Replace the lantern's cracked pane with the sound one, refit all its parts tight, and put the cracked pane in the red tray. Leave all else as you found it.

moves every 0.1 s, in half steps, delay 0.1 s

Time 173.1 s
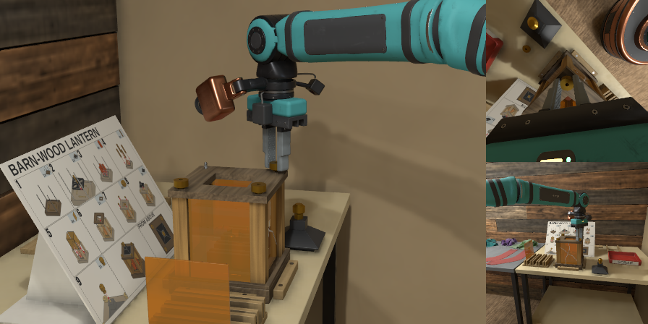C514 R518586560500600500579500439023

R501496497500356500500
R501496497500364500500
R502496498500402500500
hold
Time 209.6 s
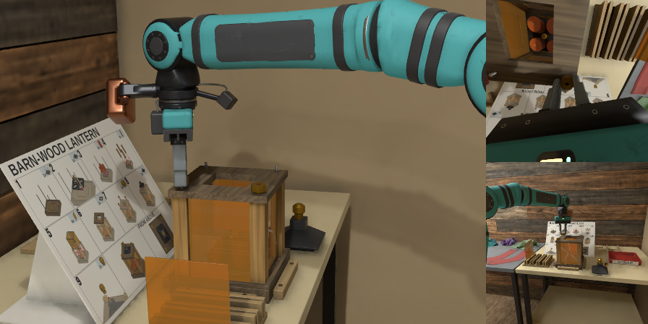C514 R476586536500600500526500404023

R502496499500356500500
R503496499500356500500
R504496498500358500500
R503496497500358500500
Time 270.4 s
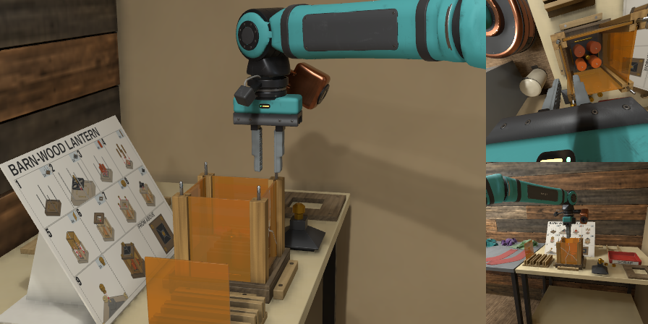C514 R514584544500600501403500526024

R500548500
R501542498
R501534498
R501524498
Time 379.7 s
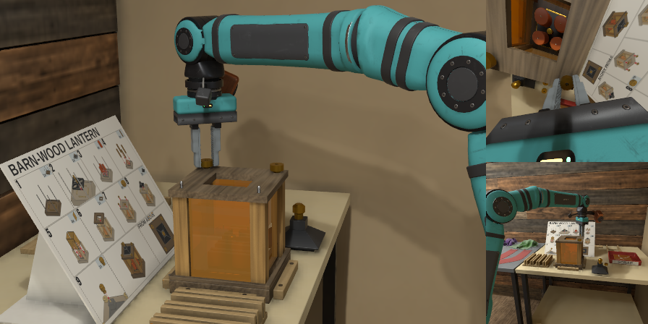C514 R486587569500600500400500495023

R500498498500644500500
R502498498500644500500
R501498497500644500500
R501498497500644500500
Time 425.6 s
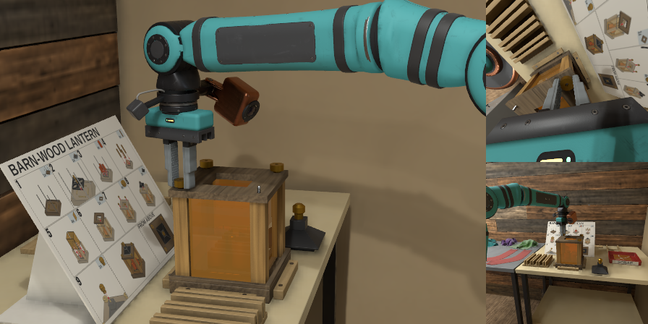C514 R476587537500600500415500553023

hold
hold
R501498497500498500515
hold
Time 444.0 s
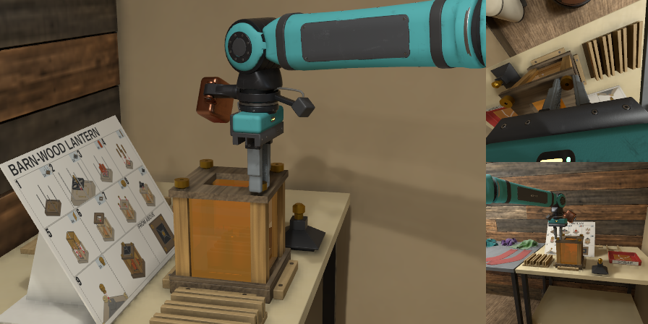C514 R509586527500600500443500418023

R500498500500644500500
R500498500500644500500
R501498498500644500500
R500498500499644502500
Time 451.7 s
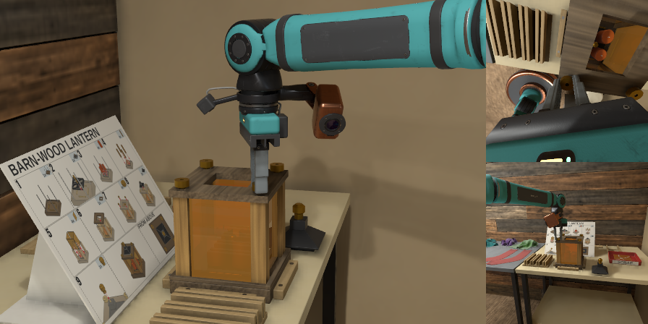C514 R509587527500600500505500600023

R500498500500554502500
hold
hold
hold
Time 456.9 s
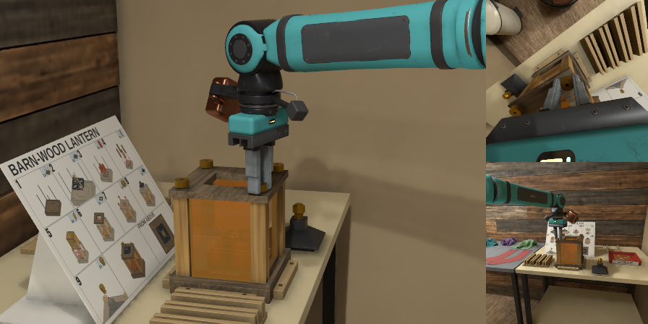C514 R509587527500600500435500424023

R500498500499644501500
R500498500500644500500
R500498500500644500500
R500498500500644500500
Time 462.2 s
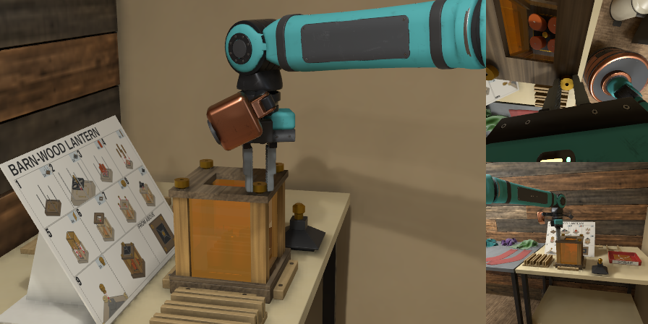C514 R509587527500600500600500502023

R500498498500630500500
R502498499500630500500
R502498499500630500500
R502498499500630500500
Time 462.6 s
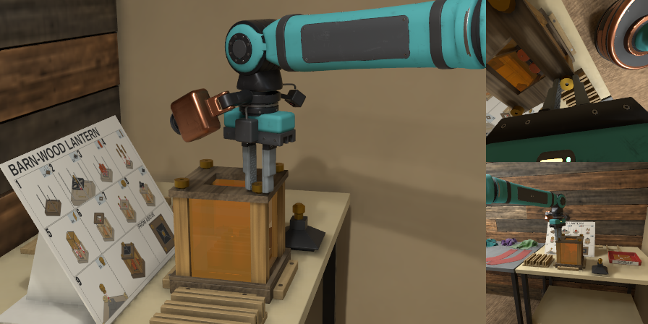C514 R509587527500600500568500427023

R501498499500630500500
R501498498500630500500
R501498498500630500500
R500498498500630500500
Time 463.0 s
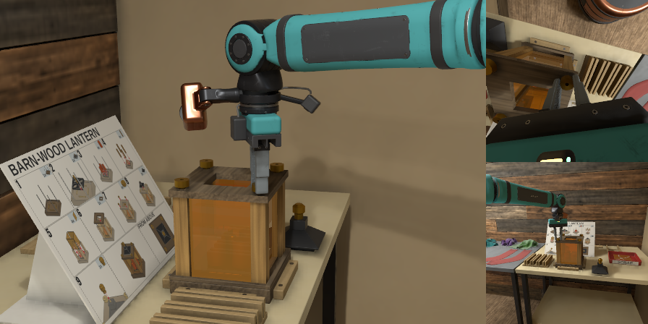C514 R509587527500600500510500400023

R500498498500630500500
R500498498500630500500
R500498500498630501500
R502498499498630501500
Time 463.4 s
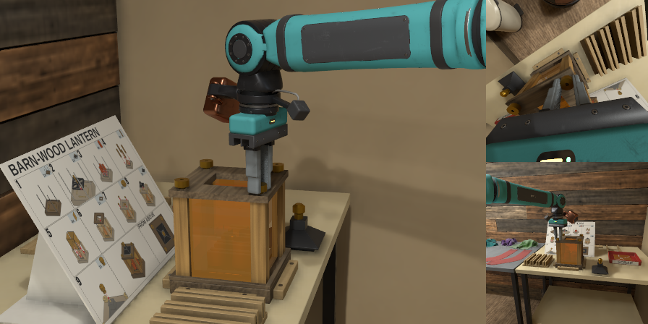C514 R509587527500600500432500427023

R501498499499632501500
R501498498500628500500
R501498498500610500500
R500498498500588500500
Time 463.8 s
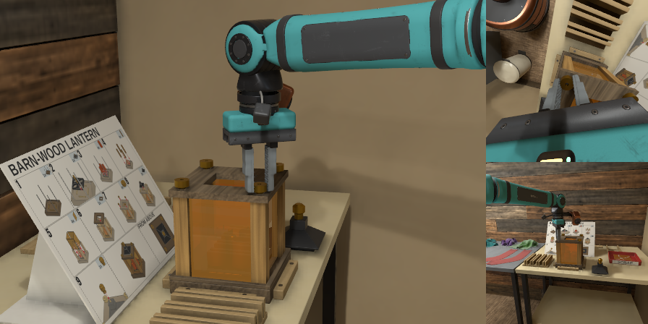C514 R509587527500600500401500483023

R500498498500572500500
R500498498498564500500
R500498500498562500500
R500498500498562500500
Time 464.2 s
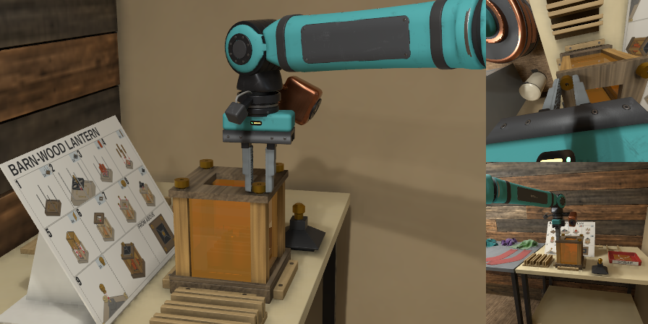C514 R509587527500600500403500526023

R502498499500564500500
R502498499500562500500
R502498499500552500500
R502498499500492500500
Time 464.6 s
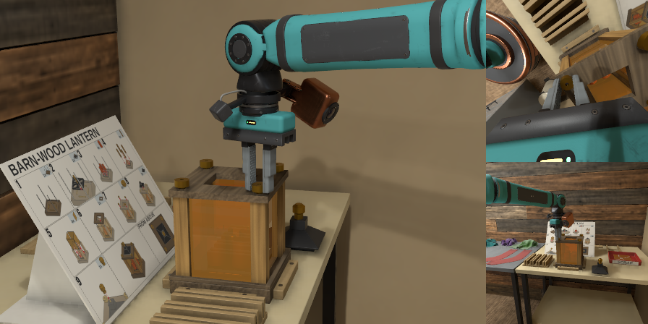C514 R509587527500600500418500557023

hold
hold
hold
hold
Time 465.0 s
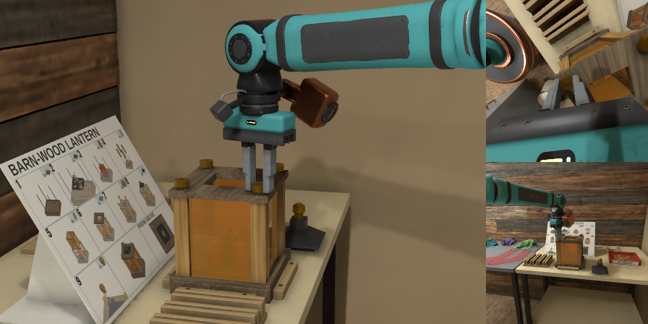C514 R509587527500600499415500552023

R501498497500498500515
hold
hold
hold
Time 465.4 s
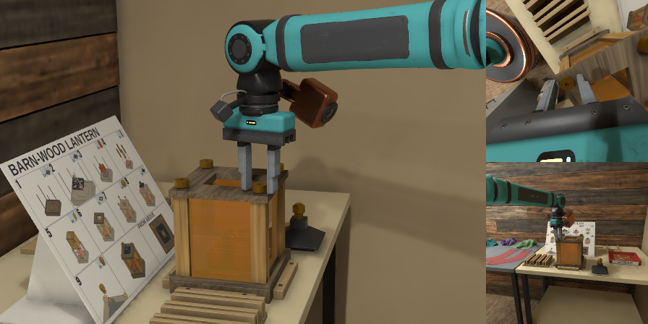C514 R509587527500600499414500552038

R502492499
R502472499
R503448501
R505432504
R507430517500500500522
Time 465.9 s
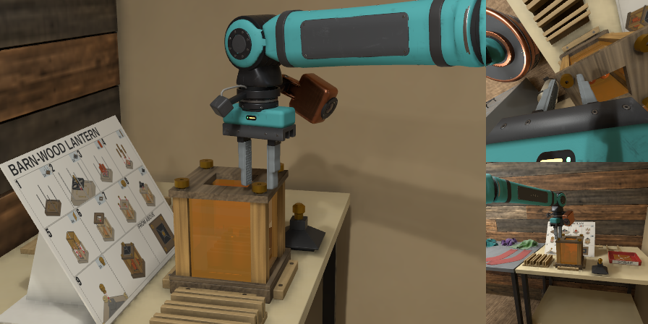C514 R509584527500600499414500551038

R519442549
R531456584
R541476613
R546492626500494500500
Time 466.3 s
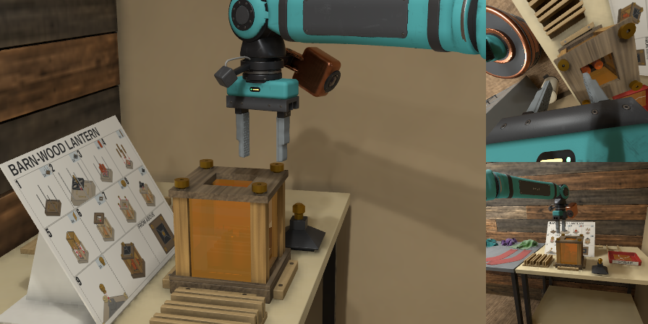C514 R513573536500600499414500551060

R547508630503462501500
R548520629503426501500
R546532627503396501500
R546544624502384499500
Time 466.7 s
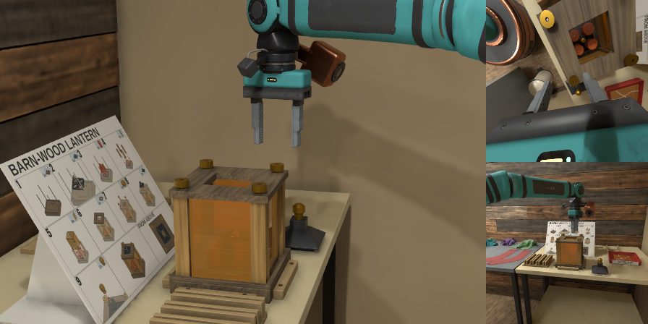C514 R520575558500600499404500529060

R544558618502380500500
R541572611502378500500
R536586600502378500500
R532600588502380501500
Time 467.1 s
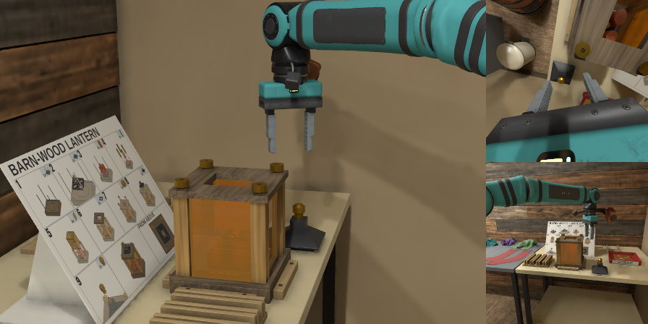C514 R526583576500600499404500471060

R525610568504384502500
R520612549502390501500
R512598527503406500500
R507576514503430501500
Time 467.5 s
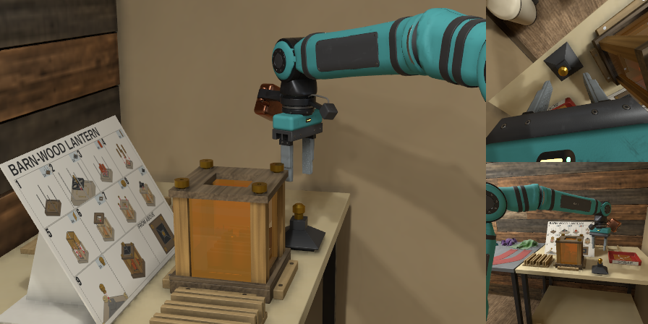C514 R531601589500600499444499417060

R504544503503458501500
hold
R501502498500494500500
hold
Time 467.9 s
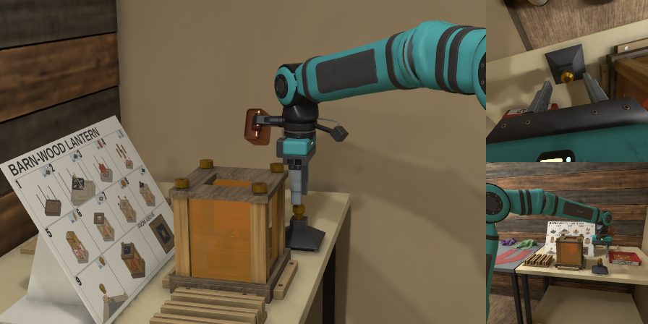C514 R532611591500600500474500404060

hold
hold
hold
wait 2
R499520498
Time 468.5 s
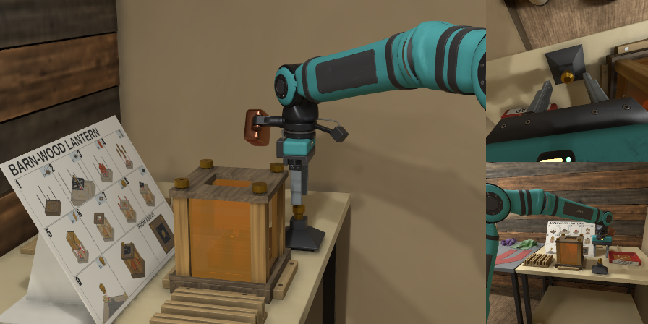C514 R531611591500600500474500404060

R499542496
R499560496
R499560498
R499552498
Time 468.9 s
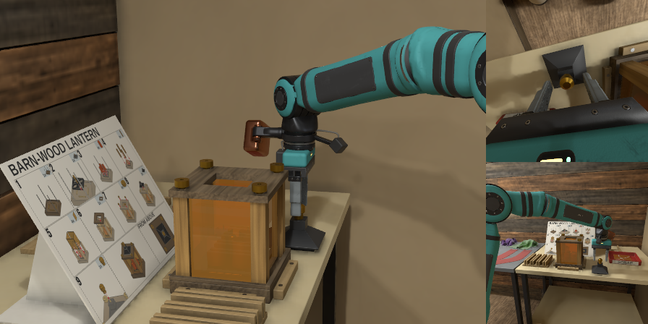C514 R531618591500600500474500404060

R501540498
R501522498
R501508498
hold
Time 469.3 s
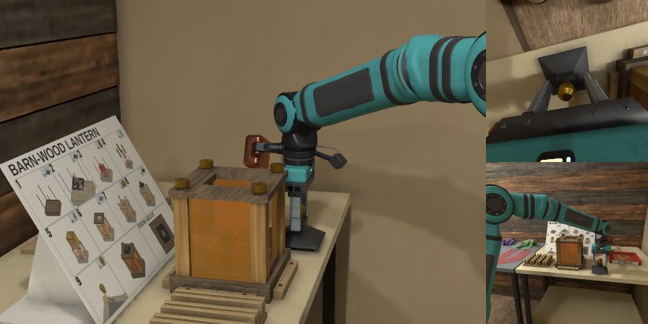C514 R531625591500600500474500404060

hold
R501496498500500500460
hold
hold
hold
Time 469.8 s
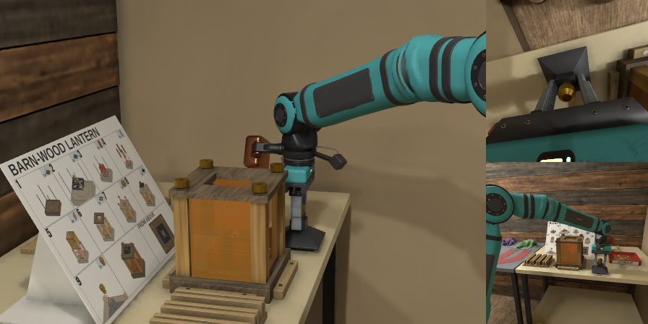C514 R531625591500600500474500404032

hold
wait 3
R499472498
R499444498
R499406496
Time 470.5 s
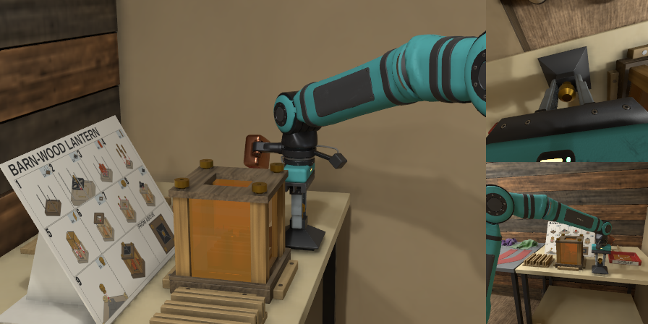C514 R531623591500600500474500404031

R498382494
R495368491
R492364486
R488362480
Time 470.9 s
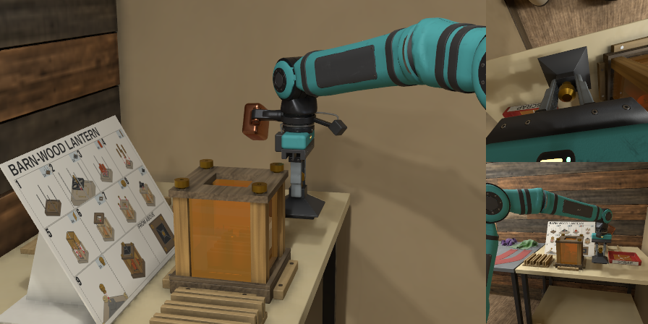C514 R530602590500600500473500404031

R482364474
R476368465
R467374455
R457384441
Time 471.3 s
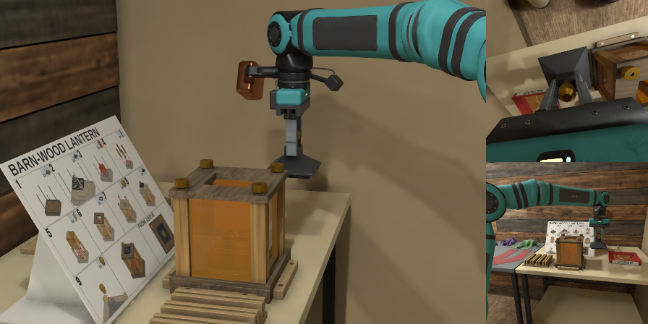C514 R527581585500600500473500404031

R447396429
R436418416
R429438405
R422466397
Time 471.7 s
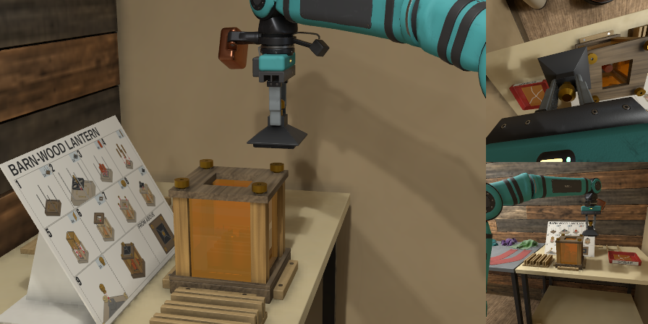C514 R518567575500600500473500404031

R420488393
R420510397
R425522404
R440526421
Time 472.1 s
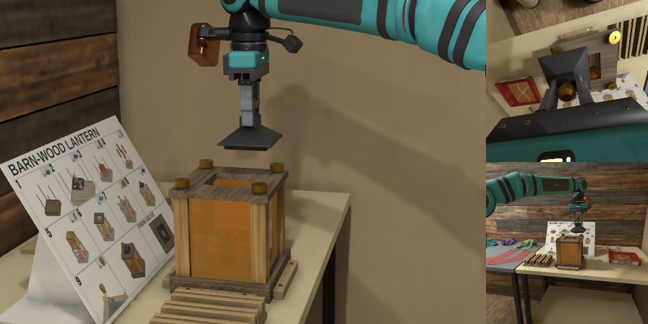C514 R505566558501600500474500404031

R455524441
R476514465
R489506482
hold
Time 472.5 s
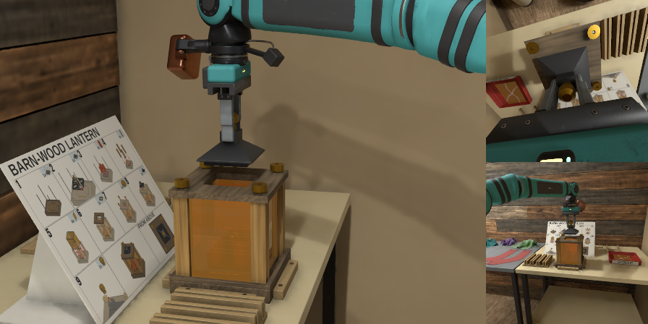C514 R498570549500600500474500404031

hold
R501496498
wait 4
R501516498
R501534498501500502500
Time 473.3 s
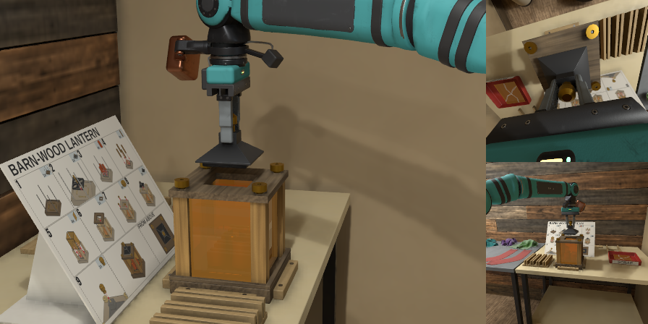C514 R497570548500600500474500404031

R501542498
R501534498
R501524498
R501518498
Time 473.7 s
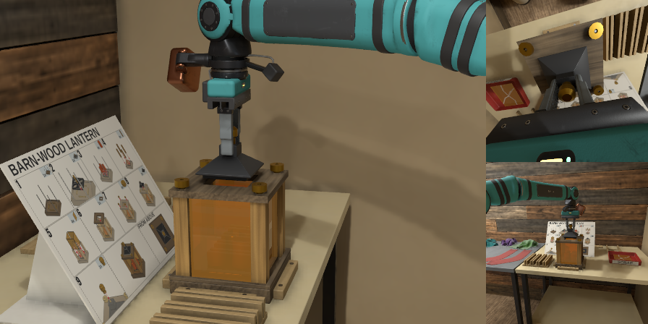C514 R497577549499600500473500404031

R501514498
R501510498
R501506498
hold
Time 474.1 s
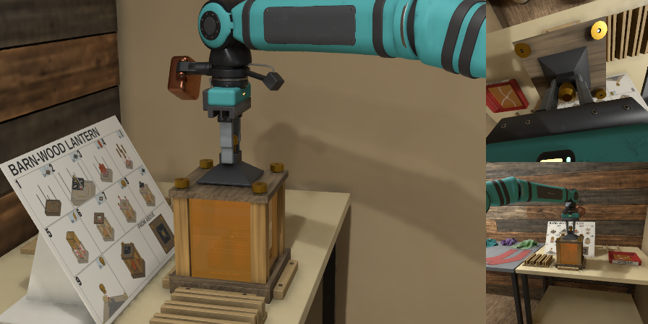C514 R497580549499600500474500404031

hold
hold
R501498498500500500529
hold
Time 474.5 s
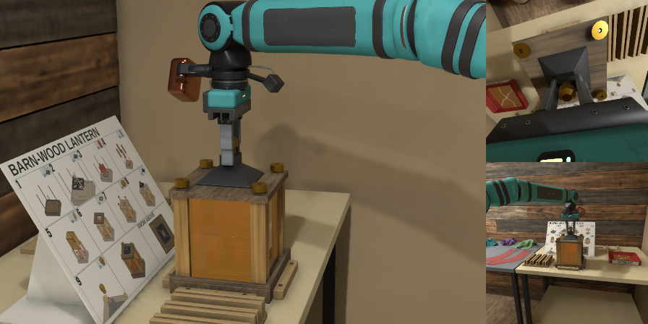C514 R497580549500600500474500404031

hold
hold
R501486496
R501464496
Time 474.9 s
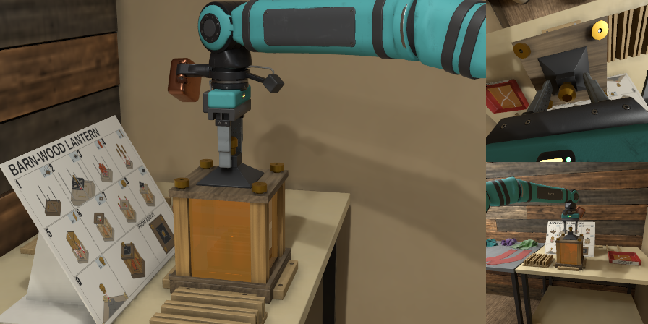C514 R497580549500600500474500404060

R501444496
R501430498
R511426488500500500540
R526422474500500500540
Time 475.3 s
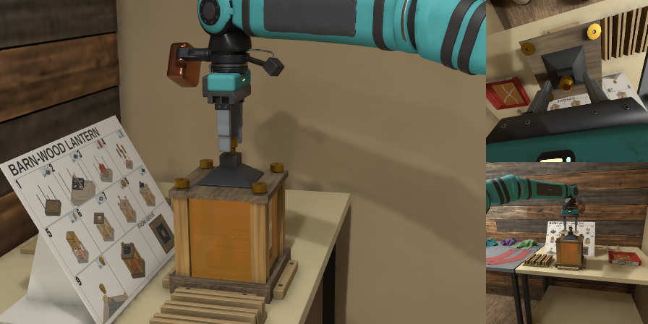C514 R497572548499600500474500404062

R545424454500500500537
R563430436
R573442427
R576454424
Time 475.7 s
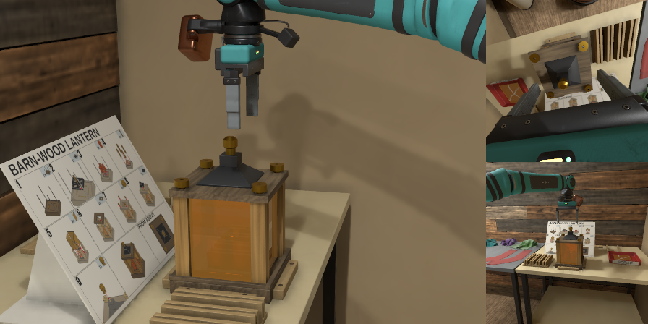C514 R506559540499600500474500404110

R567464431
R555476444
R537484462
hold
